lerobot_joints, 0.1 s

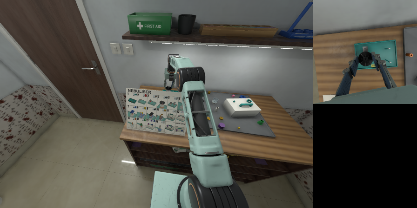R joints -12 62 -3 45 2 58 1, 771 138 122, 27 4 -96, 16 -99 0, 48. Torso joints 385. Base. Camera 0 146 682, 69 9 -72, 13 -99 0
{"j1.pos": -11.9, "j2.pos": 61.7, "j3.pos": -3.1, "j4.pos": 45.2, "j5.pos": 2.5, "j6.pos": 57.6, "j7.pos": 0.5, "grip.pos": 35, "t1.pos": 384.8, "forward.pos": 0.0, "left.pos": 0.0, "turn_left.pos": 0.0}

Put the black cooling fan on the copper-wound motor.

{"j1.pos": -11.8, "j2.pos": 62.2, "j3.pos": -2.7, "j4.pos": 45.3, "j5.pos": 2.7, "j6.pos": 56.4, "j7.pos": 0.2, "grip.pos": 28, "t1.pos": 384.9, "forward.pos": 0.0, "left.pos": -0.2, "turn_left.pos": 0.0}
